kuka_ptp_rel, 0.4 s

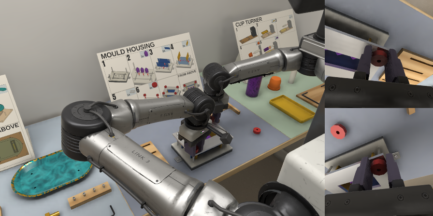R joints 95 28 -100 101 -87 81 86, 513 -84 81, 0 0 -100, -23 -97 0, 27. L joints 98 27 -103 118 -89 78 -77, 419 58 82, 1 0 -100, -22 97 0, 26. Torso joints 225. Base. Camera -74 454 693, 70 -40 -59, -50 -86 -1

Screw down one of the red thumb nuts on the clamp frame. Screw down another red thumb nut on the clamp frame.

R: PTP_REL {A1 -0.06, A2 -0.14, A3 0.07, A4 -0.11, A5 0.03, A6 -0.05, A7 0.10}
R: GRIP(41.6)
L: GRIP(20.7)
